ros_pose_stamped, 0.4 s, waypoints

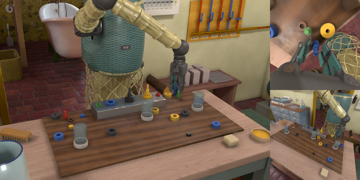R 535 197 48, 1 0 -100, -81 -58 0, 38. Camera 1878 -522 731, -85 30 -42, 32 95 3
pose: {position: {x: 0.5346, y: 0.1973, z: 0.0482}, orientation: {x: -0.890, y: 0.456, z: -0.003, w: 0.001}}
gripper: {position: 0.0380}

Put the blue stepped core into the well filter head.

pose: {position: {x: 0.5352, y: 0.1972, z: 0.0478}, orientation: {x: -0.890, y: 0.456, z: -0.003, w: 0.002}}
gripper: {position: 0.0100}
